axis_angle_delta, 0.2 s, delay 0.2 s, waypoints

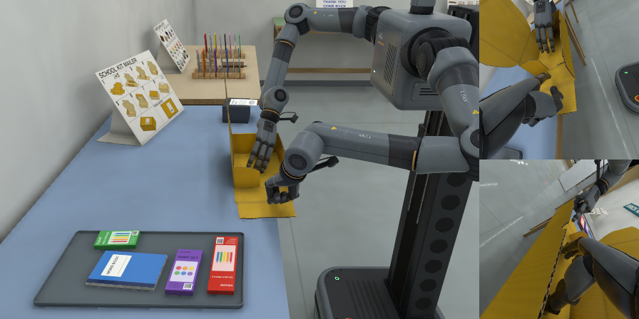R 495 -2 868, 38 3 -93, 1 100 3, 96, tips 17 -10 122, 29 106 123, 6 107 125, -18 107 121. L 435 309 874, -6 12 -99, -47 87 13, 0, tips 37 -82 87, 34 -146 92, 6 -40 65, -13 -38 60. Base. Camera 548 1212 1470, 1 -90 -44, -100 -1 0

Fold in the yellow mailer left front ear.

right position: 0.0 0.0 -0.5; rotation: 0.97 -0.01 -0.24 1.0; thumb: 0.2 0.2 0.1; index: 0.0 0.0 0.0; middle: 0.0 0.0 0.0; ring: 0.0 0.0 0.0
left position: -8.0 1.6 -0.7; rotation: -0.35 0.04 0.94 3.4; thumb: 0.0 0.0 0.0; index: 0.0 0.4 0.4; middle: 0.0 0.0 0.0; ring: 0.0 0.0 0.0
base: 0.0 0.0 0.0
